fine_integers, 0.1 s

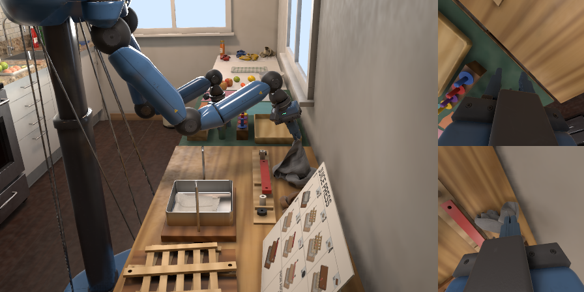R 686 -150 174, 44 -4 -90, 80 -45 41, 2. L 471 219 92, 17 -3 -98, -92 -35 -15, 39. Base. Camera 232 -1426 709, 12 91 -40, 99 -14 -3
68586,-15004,17384,24111,14718,5248,181,47122,21895,9221,-25120,17465,-2469,3926,0,0,0

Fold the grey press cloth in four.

68322,-15536,20007,24599,13092,6236,54,47126,21894,9222,-25119,17462,-2472,3926,-13,0,0
